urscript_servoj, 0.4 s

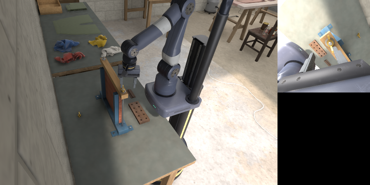R joints -10 4 109 0 67 -59, 351 52 1128, 1 0 -100, 94 -34 1, 58. Torso joints 588. Base. Camera 670 780 1789, -35 -66 -67, -91 41 7
servoj([-0.1800, 0.0662, 1.8992, -0.0070, 1.1652, -1.0359])
rq_move(120)
set_torso([0.588])
set_base([0.000, 0.000, 0.0000])

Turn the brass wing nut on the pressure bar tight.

servoj([-0.1436, 0.0665, 1.8281, -0.0069, 1.2479, -1.0807])
rq_move(121)
set_base([0.000, 0.000, 0.0001])
